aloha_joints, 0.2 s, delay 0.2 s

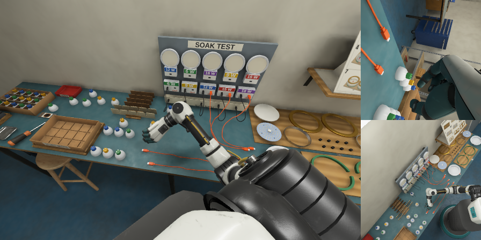R joints 11 21 101 79 -85 -131, 479 -155 116, 69 45 -57, -56 83 -2, 13, tips 15 27 124, 15 66 126, 6 44 74, -10 40 66, -22 39 60. Torso joints 438. Base. Head -36 50. Camera 54 -50 717, 52 -38 -77, -59 -81 0
[0.185, 0.361, 1.761, 1.378, -1.482, -2.295, 0.14, 0.015, 0.027, 0.124, 0.015, 0.066, 0.126, 0.006, 0.044, 0.074, -0.010, 0.040, 0.066, -0.022, 0.039, 0.060, 0.438, 0.000, 0.000, 0.000, -0.629, 0.868]

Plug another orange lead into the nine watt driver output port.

[0.239, 0.281, 1.572, 1.379, -1.611, -2.512, 0.13, 0.015, 0.027, 0.124, 0.015, 0.066, 0.126, 0.006, 0.044, 0.074, -0.010, 0.040, 0.066, -0.021, 0.039, 0.060, 0.438, 0.000, 0.000, 0.000, -0.629, 0.868]
